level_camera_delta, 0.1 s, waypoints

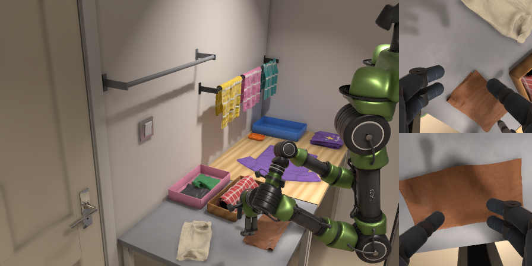R 293 836 1299, -5 100 4, 57 0 82, 50, tips 0 -34 145, 12 33 146, -12 33 146. L 161 790 1103, -13 94 31, -26 -34 90, 50, tips 0 34 145, 12 -33 147, -12 -33 147. Base. Camera 951, 0 37 93, 100 -1 0

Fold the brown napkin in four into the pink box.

R502512495500501501501t500500500i500500500m500500500 L500500501499500500501t500500500i500500500m500500500
